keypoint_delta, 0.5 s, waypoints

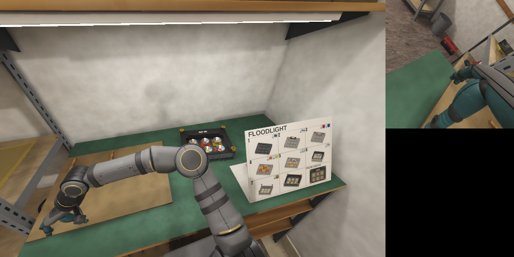R -406 551 184, 0 100 0, -94 0 -35, 81, tips 13 -11 103, 17 89 104, 3 90 105. Base. Camera 619, 0 62 79, 100 0 0

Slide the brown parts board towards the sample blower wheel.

R500537500496501499505501502t500500500i500500500m500500500 B500500500
